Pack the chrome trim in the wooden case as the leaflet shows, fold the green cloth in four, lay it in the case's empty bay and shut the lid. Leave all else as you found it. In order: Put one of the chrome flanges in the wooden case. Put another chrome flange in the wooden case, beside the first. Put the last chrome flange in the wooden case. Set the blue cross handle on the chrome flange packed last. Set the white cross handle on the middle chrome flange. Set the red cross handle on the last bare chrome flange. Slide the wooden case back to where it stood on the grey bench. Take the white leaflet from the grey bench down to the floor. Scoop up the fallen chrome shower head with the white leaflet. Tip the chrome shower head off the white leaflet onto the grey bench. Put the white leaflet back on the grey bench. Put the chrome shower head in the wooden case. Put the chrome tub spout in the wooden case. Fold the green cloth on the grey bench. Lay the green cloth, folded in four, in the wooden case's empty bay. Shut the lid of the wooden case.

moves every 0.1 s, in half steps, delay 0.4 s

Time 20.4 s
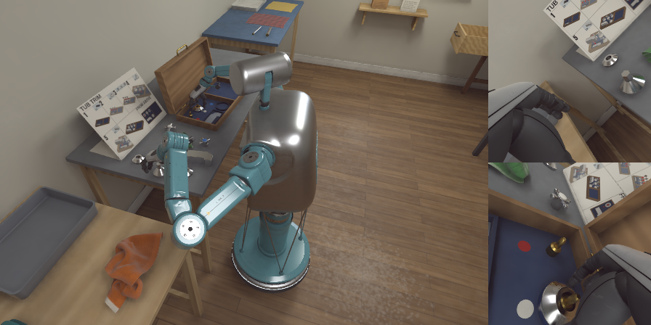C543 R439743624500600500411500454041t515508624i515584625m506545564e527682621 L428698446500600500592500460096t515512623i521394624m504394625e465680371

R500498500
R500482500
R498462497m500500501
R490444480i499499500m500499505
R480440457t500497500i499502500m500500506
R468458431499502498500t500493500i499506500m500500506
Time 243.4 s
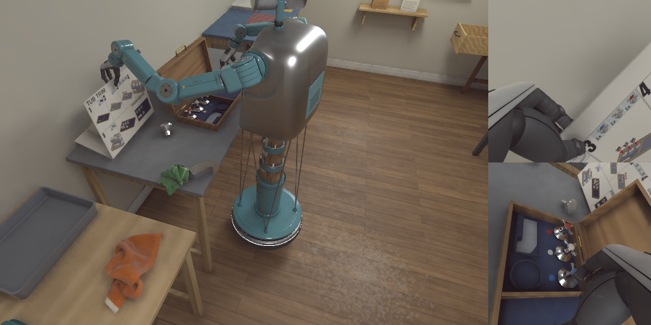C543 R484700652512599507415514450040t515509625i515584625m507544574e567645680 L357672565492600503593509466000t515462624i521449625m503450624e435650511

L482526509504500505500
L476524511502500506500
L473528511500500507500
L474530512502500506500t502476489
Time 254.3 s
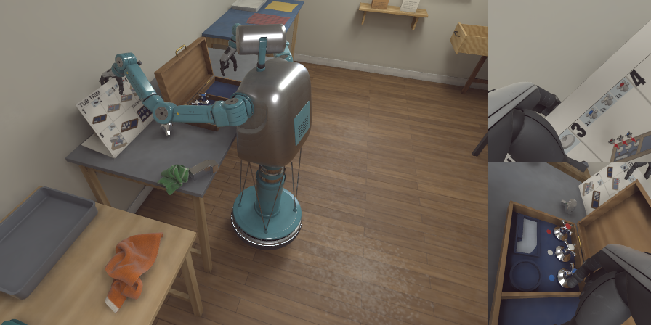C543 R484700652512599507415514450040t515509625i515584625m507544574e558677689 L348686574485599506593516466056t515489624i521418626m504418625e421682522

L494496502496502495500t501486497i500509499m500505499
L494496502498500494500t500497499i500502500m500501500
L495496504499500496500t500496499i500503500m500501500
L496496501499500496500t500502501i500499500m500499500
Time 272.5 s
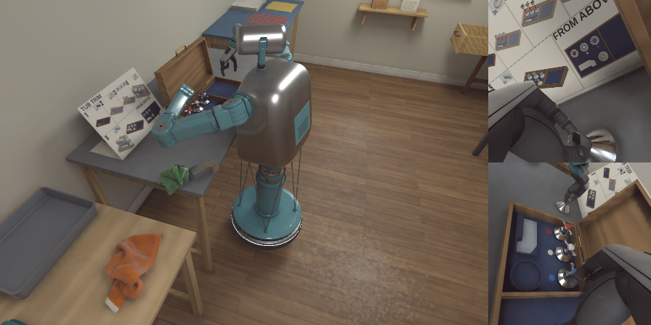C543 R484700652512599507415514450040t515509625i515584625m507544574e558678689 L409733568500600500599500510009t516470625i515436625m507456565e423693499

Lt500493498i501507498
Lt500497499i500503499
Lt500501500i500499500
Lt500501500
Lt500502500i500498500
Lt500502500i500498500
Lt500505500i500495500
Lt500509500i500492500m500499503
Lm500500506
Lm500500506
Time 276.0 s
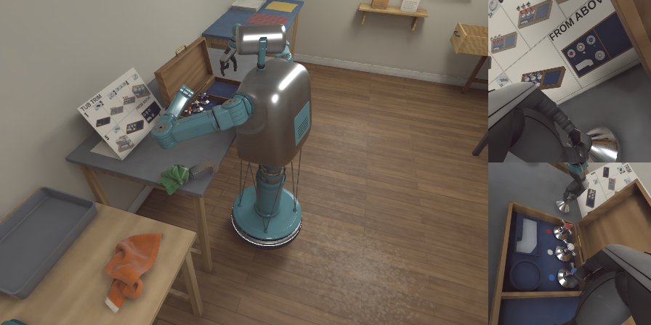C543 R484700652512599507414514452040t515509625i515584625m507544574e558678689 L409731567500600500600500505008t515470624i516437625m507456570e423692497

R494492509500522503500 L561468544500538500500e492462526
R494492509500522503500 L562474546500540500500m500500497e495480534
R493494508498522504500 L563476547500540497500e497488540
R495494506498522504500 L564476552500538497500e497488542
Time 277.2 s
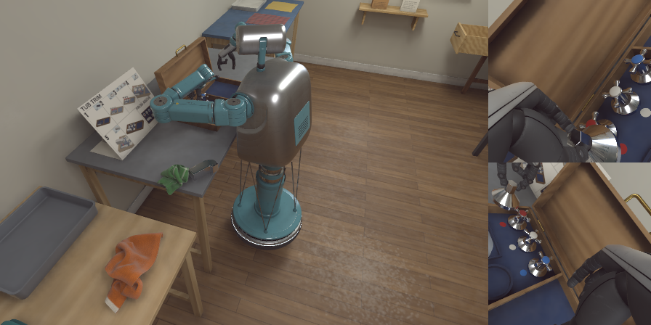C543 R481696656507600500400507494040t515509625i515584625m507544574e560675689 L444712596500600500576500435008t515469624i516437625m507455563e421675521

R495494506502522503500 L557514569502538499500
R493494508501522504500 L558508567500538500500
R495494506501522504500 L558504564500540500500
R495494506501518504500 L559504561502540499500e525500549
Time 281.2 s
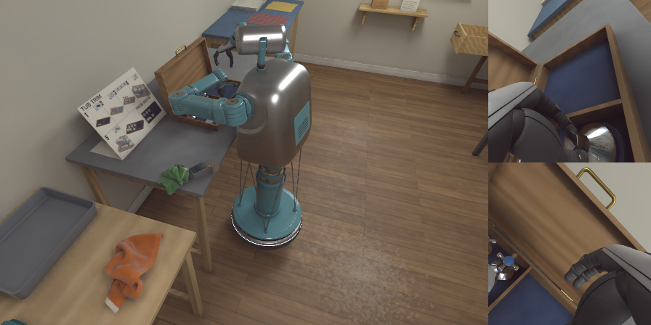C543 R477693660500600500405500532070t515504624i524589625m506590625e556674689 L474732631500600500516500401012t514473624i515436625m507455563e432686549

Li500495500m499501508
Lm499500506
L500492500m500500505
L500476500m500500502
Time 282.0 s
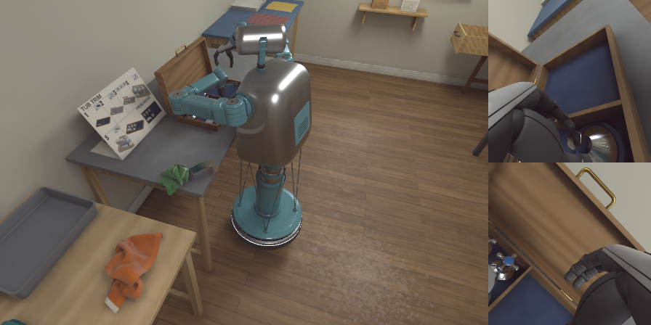C543 R477693660500600500405500532070t515504624i524589625m506590625e556674689 L474730631500600500516500401021t515479624i515428625m506457573e432685549

R497504492500502500500 L443460428500482500500
R491512474500506500500 L438468421497480500500
R481522454499512498500 L440470420497478500500e471478419
R473532435499518498500 L440472420500478500500e477478417
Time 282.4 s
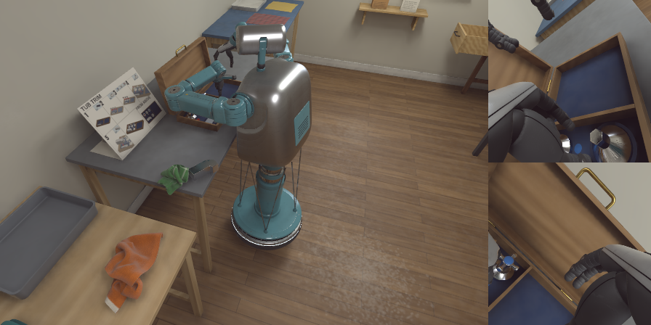C543 R477693660500600500405500532070t515504624i524589625m506590625e556674689 L468717624500600501522501402022t515479624i515428625m506457574e428678543

R467538420500520500500 L440472420500480500500e481482409
R464540412500522500500e391500475 L438472421497480500500
R464540412500524500500e392480466 L438472421497480500500
R464542412500524500500e396464458 L440472420500480500500
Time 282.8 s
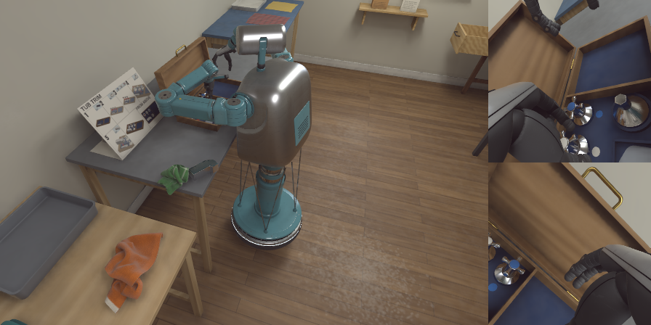C543 R474697651500600500408501540070t515504624i524589625m506590625e546676688 L456711607500600501536501407022t515479624i515428625m506457574e421674525

R464542412500522500500e399454449 L440472420500480500500
R464542412500522500500e401450439 L440472420498478501500
R463542415498524501500e405448424 L438472421497478500500
R464542412498524501500e411448412 L439470423500480500500
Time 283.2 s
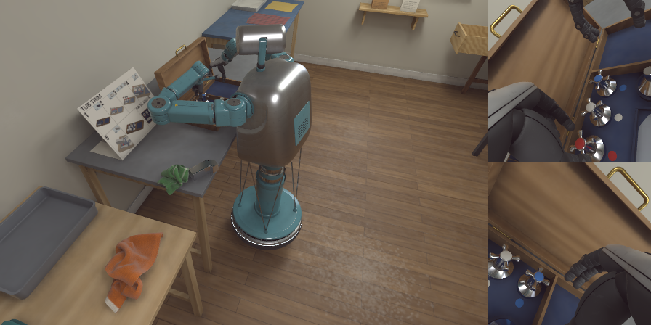C543 R466706633500600500416500554070t515504624i524589625m506590625e523672681 L443705591500600500550500413022t515479624i515428625m506457574e420671505

R465542411498524501500e418450402 L440472420500480500500
R465540414498522501500e427466397 L441472422500480500500
R466538423498520501500e439496406 L444474429498482501500
R475530437500516500500e454514427 L454478442498484501500
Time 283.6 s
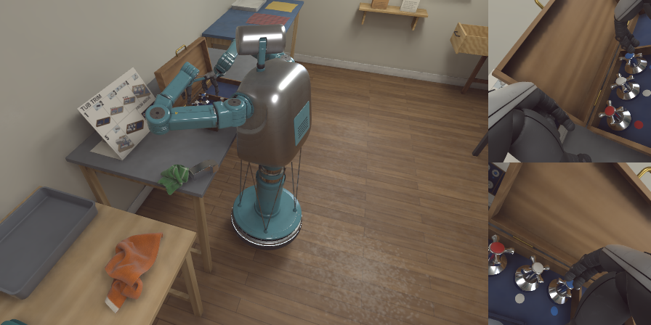C543 R458715615500600500426500568070t515504624i524589625m506590625e503662666 L430699574500600500562500422022t515479624i515428625m506457574e423669486

R485522456500512500500 L470486460500488500500
R493510480 L486494481
hold
hold
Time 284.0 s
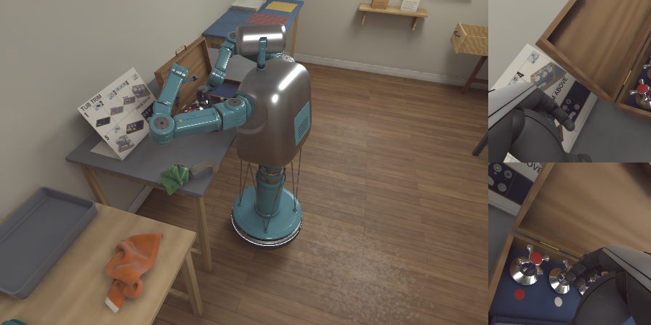C543 R452722598500600500437500578070t515504624i524589625m506590625e490659646 L418693559500600500572500431022t515479624i515428625m506457574e430668472

hold
hold
B498503500
R500500500 B493510501
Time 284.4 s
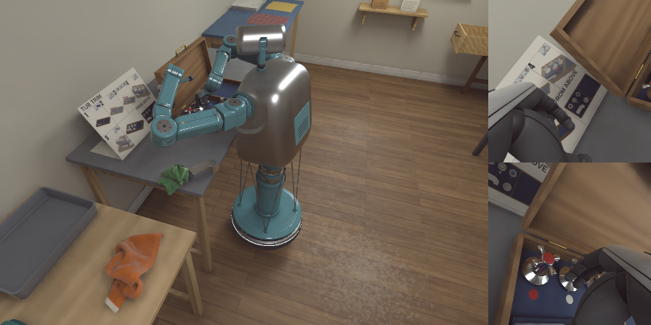C543 R451724596500600500439500579070t515504624i524589625m506590625e488660643 L416693556500600500574500432022t515479624i515428625m506457574e431668470

L500498497 B487519502
R501498494500500500500 L501498494500500500500 B481527503
B475534503
B471540503
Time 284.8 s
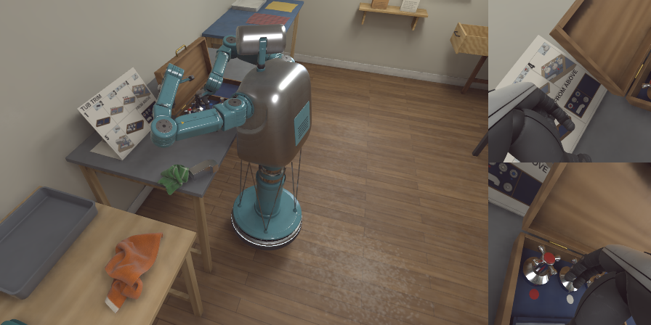C543 R451724594500600500439500579070t515504624i524589625m506590625e488660641 L417693555500600500574500433022t515479624i515428625m506457574e431668468

B467545504
R499500498 B464548505
B463551505
B462553505
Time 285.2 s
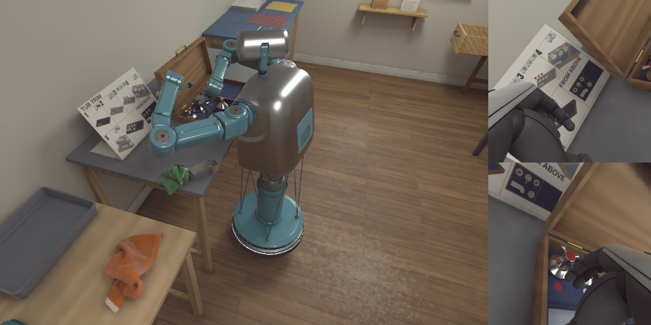C543 R452724575500600499438500579070t515504624i524589625m506590625e489660623 L418692536500600500574500433022t515479624i515428625m506457574e434668449

B461554505
B462553505
B464550505
B467546504
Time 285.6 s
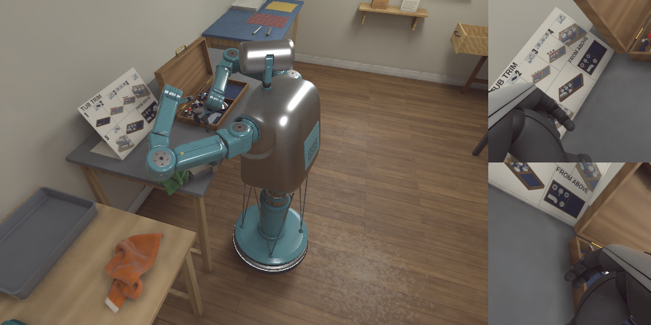C543 R455724546500600500437500578070t515504624i524589625m506590625e491660594 L421692506500600500575500434022t515479624i515428625m506457574e438668420

B470541504
B474536503
B479529503
B484522502
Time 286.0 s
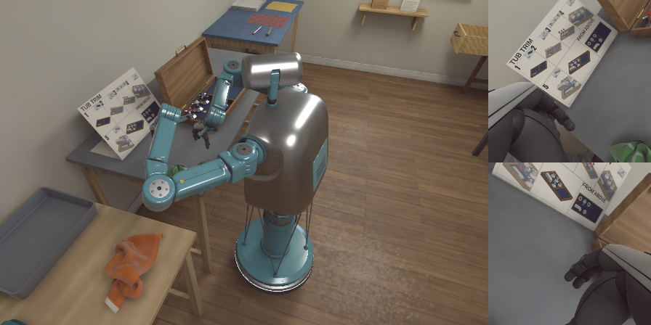C543 R457724516500600500436500577070t515504624i524589625m506590625e493660566 L425693476500600500576500435022t515479624i515428625m506457574e442668391

B490514501
hold
hold
hold
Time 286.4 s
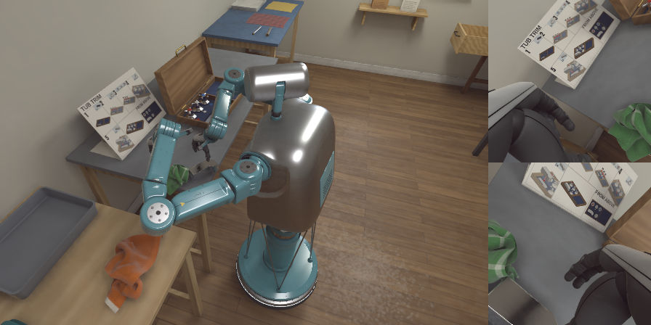C543 R459724499500600500435500576070t515504624i524589625m506590625e494660549 L427693458500600500577500436022t515479624i515428625m506457574e446668373

hold
hold
hold
hold
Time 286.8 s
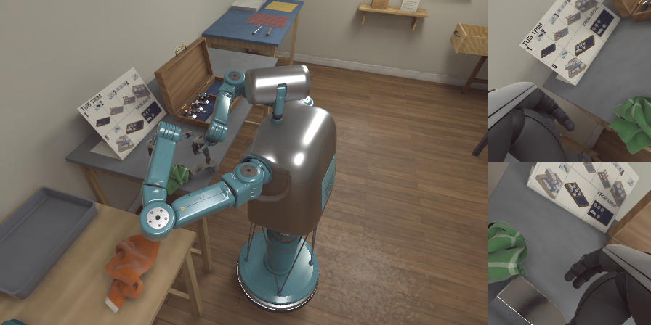C543 R459724498500600500435500576070t515504624i524589625m506590625e494660547 L427693457500600500577500436022t515479624i515428625m506457574e446668372

R499516498
R498532497e494532499
R499546498e493554498
R499552498500498500500e496564501
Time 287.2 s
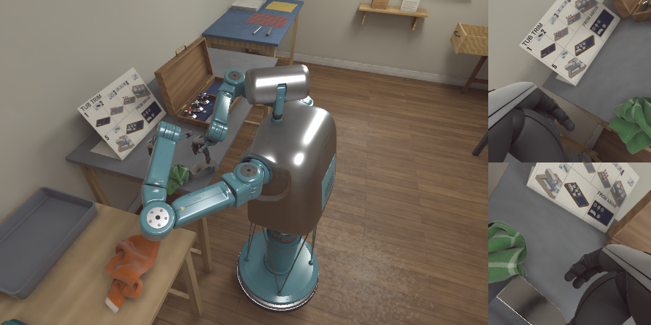C543 R459724498500600500435500576070t515504624i524589625m506590625e494660547 L427692457500600500577500436022t515479624i515428625m506457574e446668372

R499546498e498560501
R500538500e500544500
R500528500e502530499
R500520500e502524499
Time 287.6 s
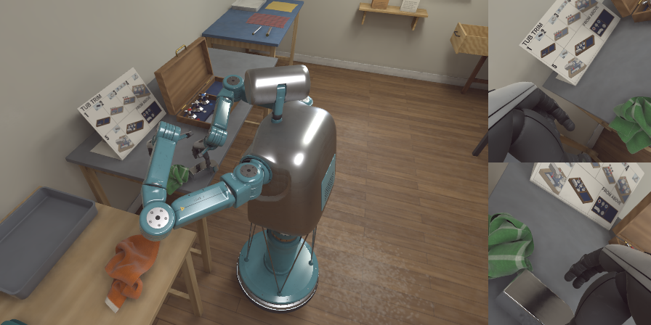C543 R459732497500600500435500576070t515504624i524589625m506590625e493670547 L427692457500600500577500436022t515479624i515428625m506457574e446668371

hold
hold
hold
R500500500t500506500i500494500m500494500
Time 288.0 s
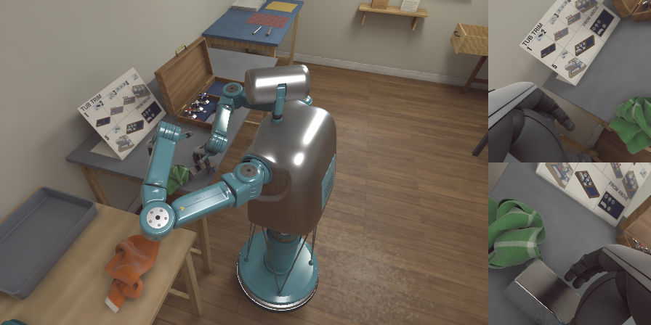C543 R459739497500600500435500576070t515504624i524589625m506590625e493677547 L427692457500600500577500436022t515479624i515428625m506457574e446668371

Rt500511500i500488500m500489500
Rt500512500i500488500m500488500
Rt500511500i500488500m500488500
Rt500510500i500488500m500488500
Rt500509500i500501500m500488500
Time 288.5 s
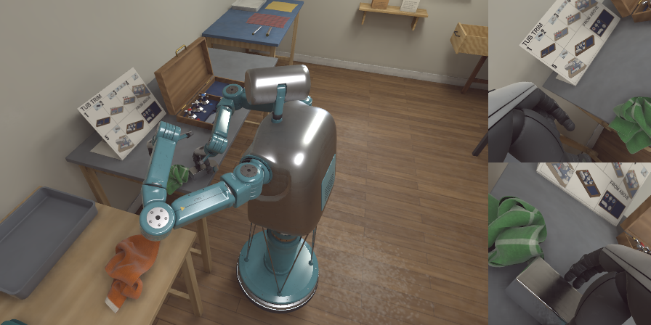C543 R459739497500600500435500576064t515507624i523586625m506587625e493678547 L427692457500600500577500436022t515479624i515428625m506457574e446668371

Rt500504499i500499499m500499499
Rt501515497i499495498m500496497
Rt502525494i499488498m500491496
Rt502525494i499488498m500489496
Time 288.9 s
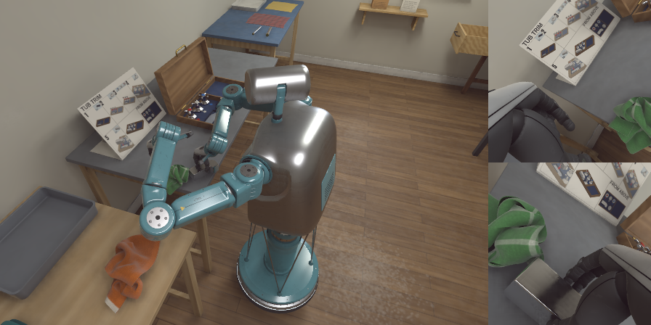C543 R459739497500600500435500576042t515517625i524574626m506574626e494678547 L427692457500600500577500436022t515479624i515428625m506457574e446668371

R500490500t502526493i499485497m500486496
R500470500t502526493e500478503
R500452517500498500500e505448516
R505444546500496500500e519440546
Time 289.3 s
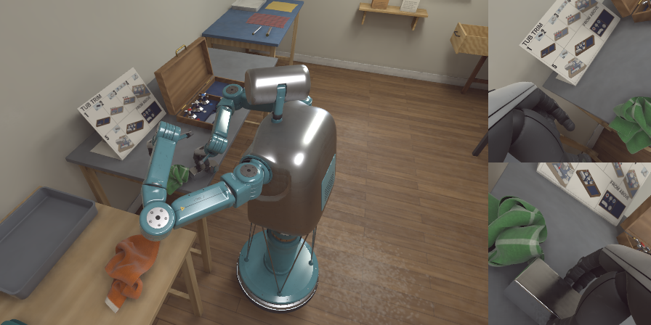C543 R459739497500600500435500576041t515519624i524574625m506574625e493678547 L427693457500600500577500436022t515479624i515428625m506457574e446668371

R511456577500492500500e538454574
R515480596500488500500e554476592
R514494608500486500500e569486601
R510496610502486499500e578488596
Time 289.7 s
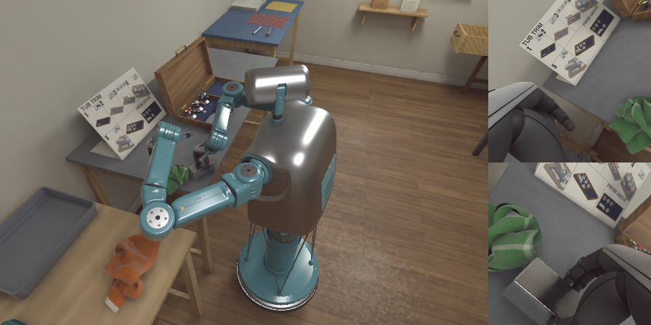C543 R459733500500600500434500575040t515519624i524574625m507574625e495670552 L427693456500600500577500436022t515479624i515428625m506457574e446668371

R508492610502484499500e585486586
R504486608500484500500e594496582
R499484608500484500500
R498482610500484500500
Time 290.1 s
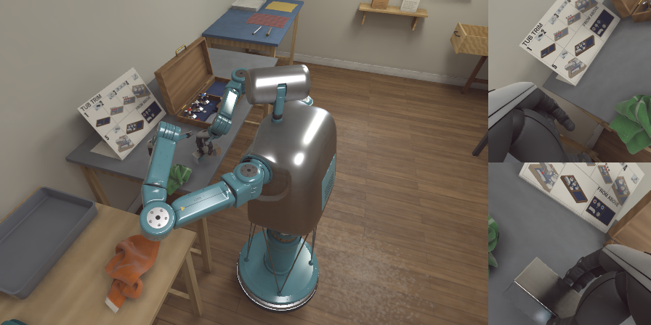C543 R462729520500600500428500569040t515519624i524574625m507574625e509666572 L427693457500600500577500436022t515479624i515428625m506457574e446668371

R498484610500484500500
R498486610500484500500
R498490610501484502500
R499490608501486502500e571502521
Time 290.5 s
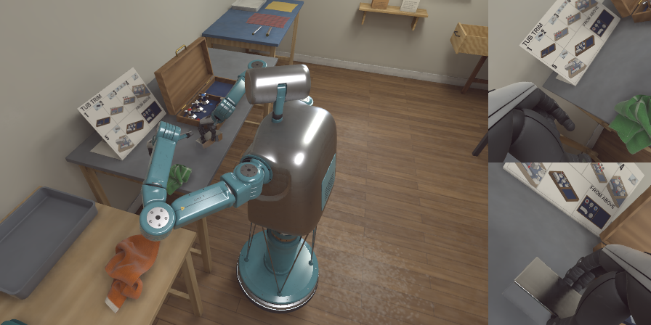C543 R462726543500600500420500560040t515519624i524574625m507574625e529665587 L427692457500600500577500436022t515479624i515428625m506457574e446668371

R499492608502486499500e562500516
R499494608502486499500e550500510
R499496608501486502500e543502507
R499498608500486500500
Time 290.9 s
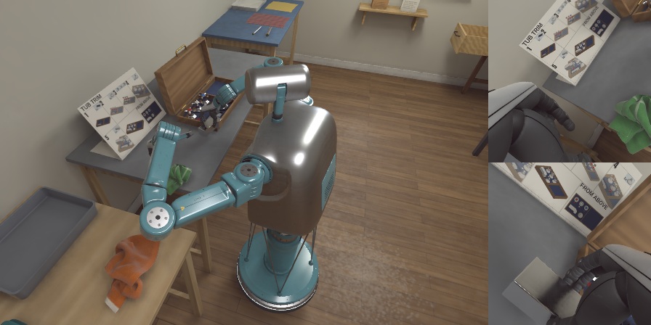C543 R462724566500600500414500550040t515519624i524574625m507574625e547666594 L427693457500600500577500436022t515479624i515428625m506457574e446668371

R498506594500488500500
R499516568501492502500
R502518539503494500500
R500508517
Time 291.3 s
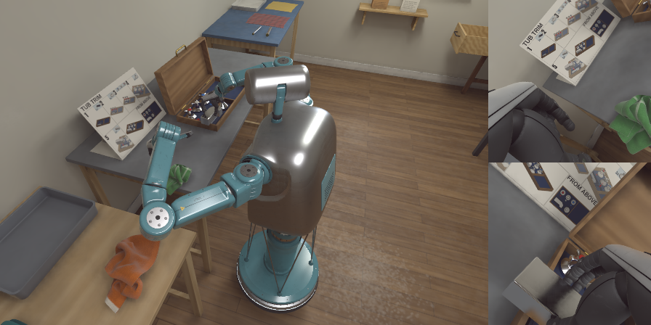C543 R462723589500600500409500541040t515519624i524574625m507574625e555667595 L427693457500600500577500436022t515479624i515428625m506457574e446668372

R500500503500500500500
hold
hold
R499506498t503527493m499487496
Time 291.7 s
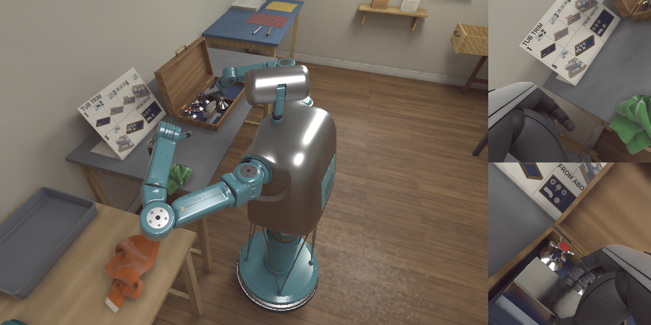C543 R461726602500600500407500536040t515519624i524574625m507574625e557669596 L427692457500600500577500436022t515479624i515428625m506457574e446668372

R498514497500502500500
R495520496
R498522497500502500500
R499522498
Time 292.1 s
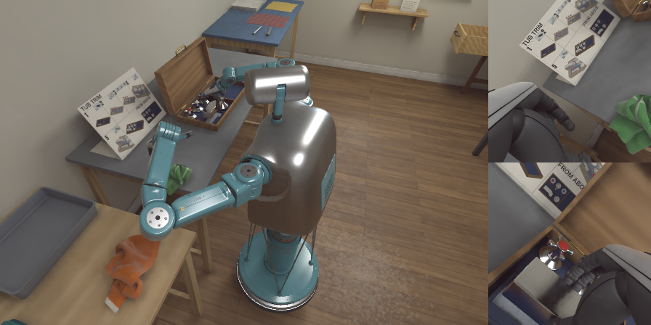C543 R461726602500600500407500536040t515519624i524574625m507574625e556669596 L427692457500600500577500436022t515479624i515428625m506457574e446668372

R500518500
hold
hold
hold
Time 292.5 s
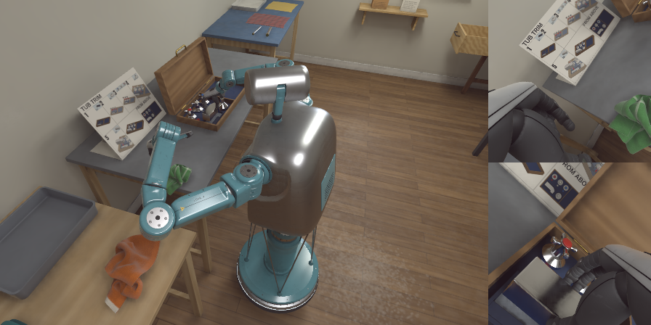C543 R461731601500600500407500538040t516519624i524574625m506574625e555671596 L427693457500600500577500436022t515479624i515428625m506457574e446668372

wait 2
R500500500
R499502498
R500504497500498500500
R502506499
R501508502
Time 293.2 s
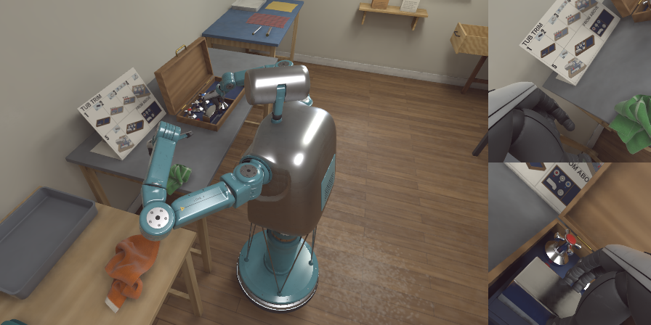C543 R461733601500600500407500538040t516519624i524574625m506574625e555671596 L427693457500600500577500436022t515479624i515428625m506457574e446668372

R500508500
R499508498
R500508500
R500508500
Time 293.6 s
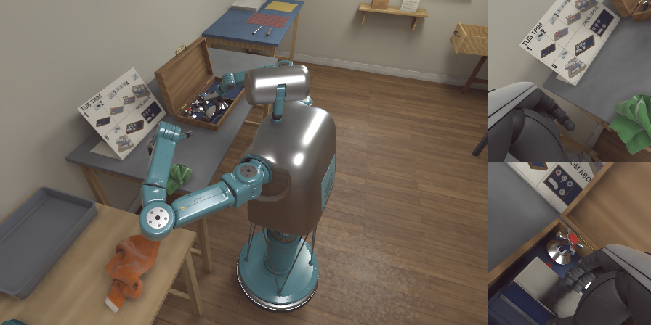C543 R461734601500600500407500537040t516519624i524574625m506574625e555672596 L427693457500600500577500436022t515479624i515428625m506457574e446668372

R500506500
R500502500
hold
hold
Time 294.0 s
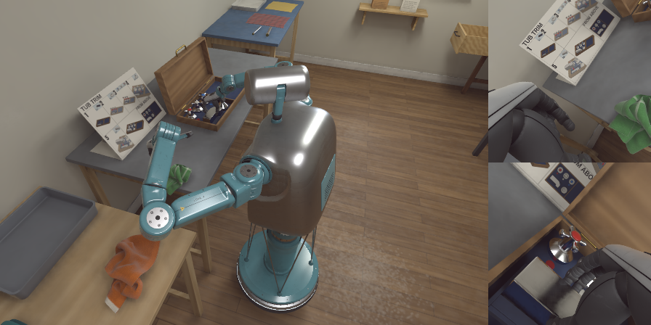C543 R461736601500600500407500537040t516519624i524574625m506574625e555673596 L427693457500600500577500436022t515479624i515428625m506457574e446668372

Lt500501500i500498500m500500501
Lt500508502i501490502m499499512
Lt500519502i504478502m498488533
Lt501527499i504476500m498458547
Lt501525497i507479497m500446538
Li505487497m502451517
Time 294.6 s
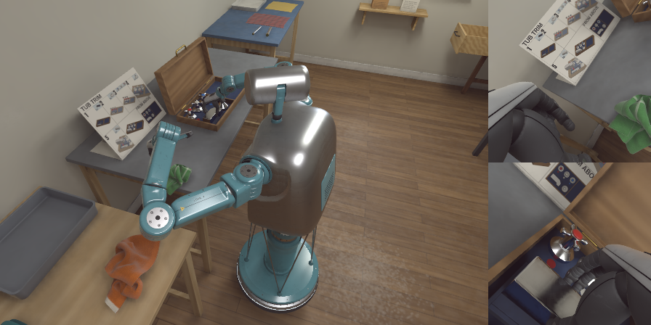C543 R461737601500600500407500537040t516519624i524574625m506574625e555673596 L427693457500600500577500436023t515480624i515426625m506457575e446668372

Lm502472502
hold
hold
R500502500t501514497i499493499m500493498 Lt500495501i500506501m500506499
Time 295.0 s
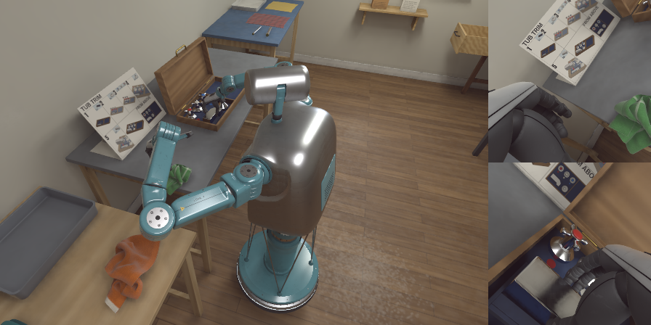C543 R461737601500600500407500537040t516519624i524574625m506574625e555673596 L427693457500600500577500436088t515508624i521398625m504412626e446668372

Rt499500500i500499500m500499500 Lt500489501i500511501m500512500
Rt500499500i500501500m500501500 Lt500487501i501512501m500512500
Rt500499500i500502500m500502500 Lt500487500i501512500m500513500
Rt500499500i500503500m500503500 Lt500488500i500512500m501512500
